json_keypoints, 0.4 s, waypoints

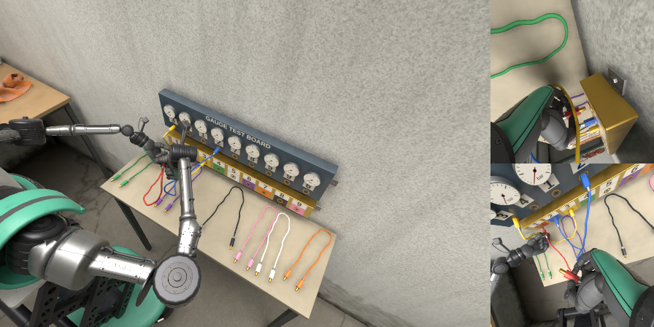R 399 -161 265, -24 85 -46, 50 -30 -81, 3, tips 18 35 105, 18 60 107, 6 45 62, -10 43 56, -22 42 50. L 570 -52 88, 30 -95 -3, 2 -3 100, 3, tips 17 -35 105, 18 -60 108, 6 -46 62, -10 -44 55, -22 -41 51. Base. Camera 48 -645 967, 58 26 -77, 50 -86 8
{"right": {"points": [428.2, -263.2, 321.0, 393.6, -157.5, 274.6, 405.0, -164.3, 256.3], "thumb": [18.2, 35.0, 105.4], "index": [18.2, 60.1, 107.0], "middle": [6.1, 45.3, 62.4], "ring": [-10.2, 42.9, 55.8], "little": [-21.9, 41.9, 50.5]}, "left": {"points": [534.1, 62.6, 91.4, 569.8, -52.2, 99.1, 569.4, -51.6, 76.5], "thumb": [16.9, -35.2, 105.3], "index": [18.1, -59.7, 107.6], "middle": [6.5, -45.7, 62.3], "ring": [-10.1, -43.7, 55.1], "little": [-22.1, -41.5, 50.7]}, "base": [0.0, 0.0, 0.000]}

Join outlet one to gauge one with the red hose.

{"right": {"points": [428.3, -263.1, 321.0, 394.4, -157.8, 273.5, 404.5, -163.7, 257.3], "thumb": [19.8, 44.8, 100.8], "index": [20.1, 49.5, 101.1], "middle": [6.2, 45.2, 62.4], "ring": [-10.7, 43.3, 55.7], "little": [-21.4, 41.9, 50.4]}, "left": {"points": [543.2, 62.5, 91.7, 579.0, -52.3, 98.0, 578.6, -51.7, 78.0], "thumb": [18.9, -46.4, 100.1], "index": [20.2, -48.5, 101.4], "ring": [-10.2, -43.9, 54.7], "little": [-21.5, -41.9, 50.4]}}
